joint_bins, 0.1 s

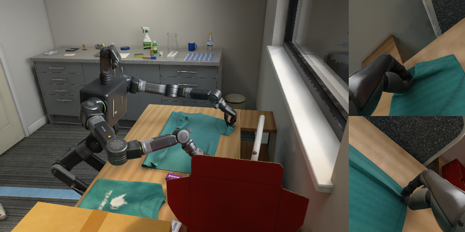R joints 80 43 -74 83 -129 63 -135, 651 -243 17, 0 0 -100, 100 0 0, 0, tips 15 38 125, 22 52 126, 8 50 126, -13 47 122, -28 49 109. L joints 81 22 -59 42 51 -58 17, 756 257 16, 1 0 -100, -100 0 -1, 0, tips 15 -38 125, 21 -51 126, 2 -47 125, -13 -47 122, -28 -49 109. Torso joints 191. Base. Camera 806 -1338 879, -23 86 -45, 97 24 -4

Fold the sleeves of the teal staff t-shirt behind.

128 128 128 128 128 128 128 2 128 128 128 128 128 128 128 128 128 128 128 128 128 128 128 128 128 128 128 128 128 128 0 128 128 128 128 129 127 128 128 128 128 128 128 128 128 128 128 128 128 128
